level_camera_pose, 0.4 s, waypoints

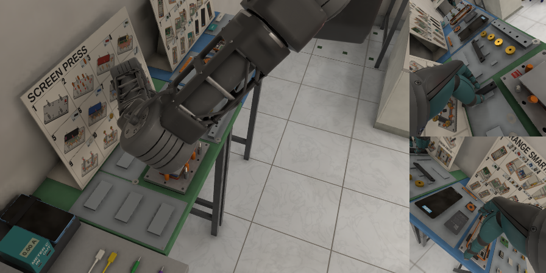R 160 710 1111, 0 100 0, -98 0 21, 96, tips 15 -12 123, 21 106 124, 4 106 125, -13 107 122. L -140 778 771, -9 97 -22, -38 -23 -89, 9, tips 15 -29 124, 15 -64 125, 7 -43 71, -10 -40 63. Base. Camera 801, 1 73 68, 100 -2 0
R540678528500600500402500521096t500500500i500500500m500500500r500500500 L465694443491597478462477411009t500500500i500500500m500500500r500500500 B500500500

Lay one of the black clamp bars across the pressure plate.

L465695443491597478462477411011t500501500i500498500m500499503r500500503
